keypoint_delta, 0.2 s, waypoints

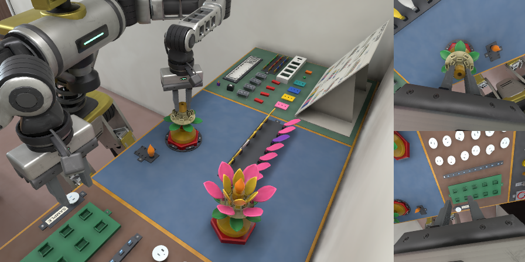R -209 396 296, 0 100 0, -57 0 -82, 38. L -39 496 678, 0 100 0, -97 0 -25, 24. Base. Camera 633, 1 66 75, 100 -1 0

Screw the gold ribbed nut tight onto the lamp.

L500500500487500492513500508
